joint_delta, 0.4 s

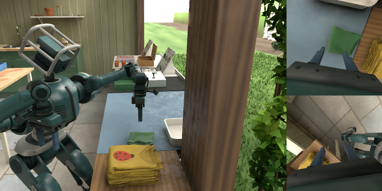R joints 120 75 -85 125 -63 112 -34, 306 -306 1003, 0 0 -100, -100 0 0, 60. L joints 111 51 -98 109 105 -91 83, 427 208 926, 2 -4 -100, 42 -91 5, 60. Torso joints 264. Base. Camera 940 -841 1454, -40 85 -33, 91 42 -1

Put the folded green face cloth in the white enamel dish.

L504539500522496492514500 B499502474
